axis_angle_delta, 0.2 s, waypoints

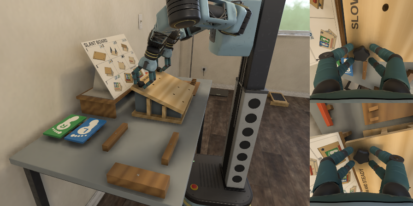R 397 -124 182, 34 -6 -94, -87 35 -34, 34, tips 18 -25 131, 19 26 131, -19 25 131, -19 -24 131. L 447 163 179, 34 -6 -94, -93 15 -34, 33, tips 18 25 131, 19 -25 131, -19 -24 131, -19 25 131. Base. Camera 249 1072 499, 13 -90 -42, -99 -15 0

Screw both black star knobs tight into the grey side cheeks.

right position: 0.0 0.0 0.1; rotation: -0.34 0.05 0.94 39.4; gripper: 3.3; thumb: 0.0 -0.1 0.0; index: 0.0 -0.1 0.0; middle: 0.0 0.0 0.0; ring: 0.0 0.0 0.0
left position: 0.0 0.0 0.1; rotation: -0.34 0.05 0.94 39.4; thumb: 0.0 0.0 0.0; index: 0.0 -0.1 0.0; middle: 0.0 0.0 0.0; ring: 0.0 0.1 0.0
base: 0.0 0.0 0.0
